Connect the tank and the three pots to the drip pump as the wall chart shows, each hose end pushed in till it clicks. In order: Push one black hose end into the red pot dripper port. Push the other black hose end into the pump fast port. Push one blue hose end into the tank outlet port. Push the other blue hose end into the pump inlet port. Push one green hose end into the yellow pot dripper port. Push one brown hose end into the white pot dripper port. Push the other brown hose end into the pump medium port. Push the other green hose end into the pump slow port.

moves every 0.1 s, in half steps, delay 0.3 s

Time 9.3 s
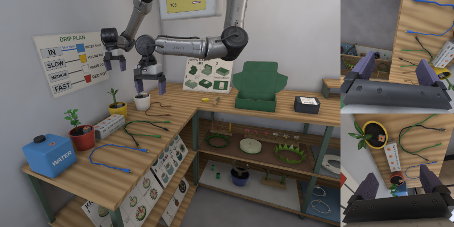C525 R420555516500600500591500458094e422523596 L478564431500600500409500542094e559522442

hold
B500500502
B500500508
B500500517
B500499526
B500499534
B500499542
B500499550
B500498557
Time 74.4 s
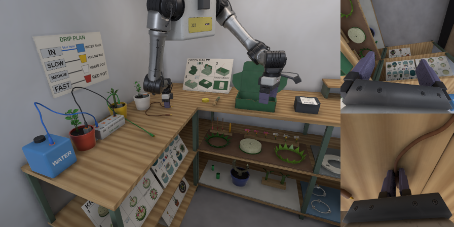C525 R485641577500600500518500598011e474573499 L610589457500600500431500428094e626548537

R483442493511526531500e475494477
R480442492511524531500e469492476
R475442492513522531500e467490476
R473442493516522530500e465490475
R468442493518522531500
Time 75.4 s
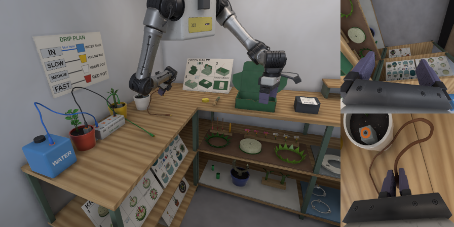C525 R474611574454583531556500583011e459569488 L610589457500600500431500428094e626548537

R449466503524502531500
R448472507526498532500e487492484
R449480507525496534500
R452488506523492533500
R455492510521488532500
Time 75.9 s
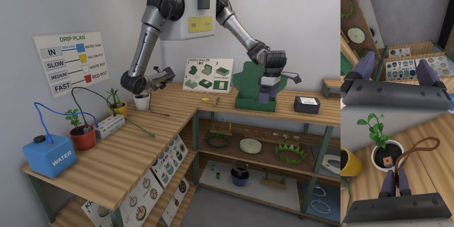C525 R462601574436559549561500579011e450565482 L610589457500600500431500428094e626547537

R457498510521486532500
R464502509519484532500
R469506507519484532500
R475508507518482531500
R481510505516482530500
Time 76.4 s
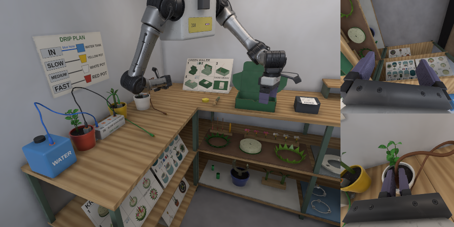C525 R451598576420530552555500584011e450565483 L610589457500600500431500428094e626548537

R490506503510488519500
R497502501503496508500
R498500499
hold
hold
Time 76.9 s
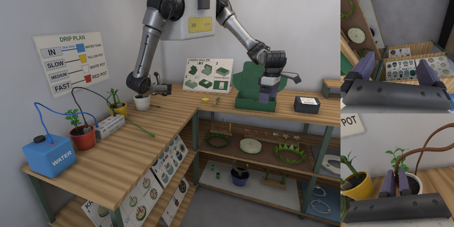C525 R445600578409501542542500591011e455568490 L610589457500600500431500428094e626548537

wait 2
R500504500
R500510500
R500512500
R500512500
R501516498
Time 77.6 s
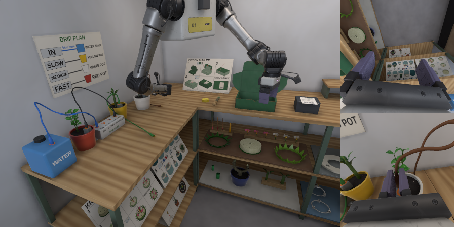C525 R445601578409501542542500591011e455568490 L610589457500600500431500428094e626548537

R502522496499500497500
R502526494498500495500
R504532491496500494500
R505534489496500494500
R505536489
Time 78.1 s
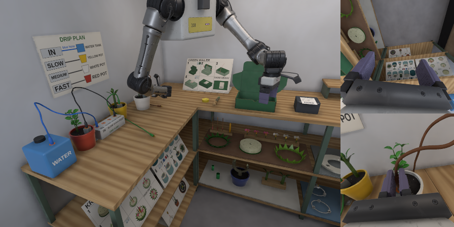C525 R445604578409500542542500591011e456568491 L610589457500600500431500428094e626547537

R502520494495498496500
R500504500496498498500
R500500500498500499500
R500498500
hold
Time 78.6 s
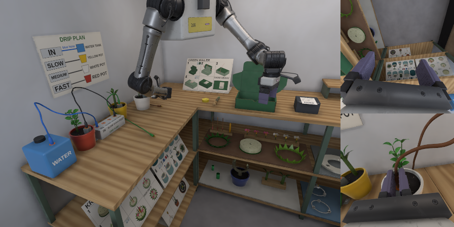C525 R445606578409500542542499591011e457568492 L609589457500600500431500428094e626547537

hold
R500498500500500500519
hold
hold
hold
hold
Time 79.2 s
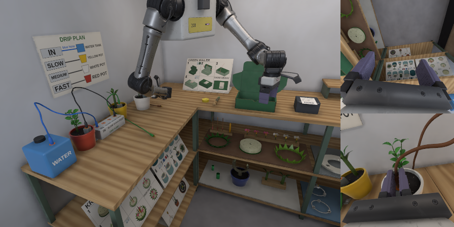C525 R445606578409501542542500591011e456568492 L610588457500600500431500428094e626548537

hold
R503500499
R518496492
R532492485499500497500
R534494486493500486500
